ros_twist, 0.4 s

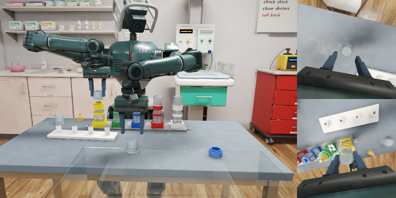R 325 -126 160, 0 0 -100, -3 -100 0, 42. L 551 57 77, -1 1 -100, -1 -100 -1, 56. Base. Camera 1267 150 354, -97 -5 -22, -5 100 1

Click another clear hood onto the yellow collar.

right_twist: {linear: {x: -0.002, y: 0.000, z: -0.006}, angular: {x: 0.01, y: -0.01, z: 0.05}}
right_gripper: {position: 0.036}
left_twist: {linear: {x: 0.005, y: -0.001, z: -0.006}, angular: {x: 0.00, y: 0.00, z: 0.00}}
left_gripper: {position: 0.056}
cmd_vel: {linear: {x: 0.000, y: 0.000}, angular: {z: 0.000}}
